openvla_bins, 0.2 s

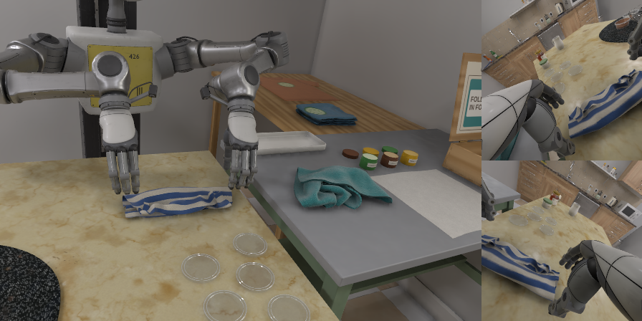R -244 36 798, -4 89 46, 29 45 -84, 77, tips 11 4 134, 25 97 136, 7 97 135, -11 98 131. L -26 32 870, -21 89 40, -29 -45 85, 77, tips 11 -4 134, 25 -98 136, 7 -98 135, -11 -98 131. Base. Camera 1245, 13 -89 -44

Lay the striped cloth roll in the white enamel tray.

133 144 126 130 112 120 212 127 123 128 128 134 128 128 133 128 128 133 128 124 138 129 142 143 138 200 128 130 128 128 127 128 128 127 128 128 127 128 128 128 128
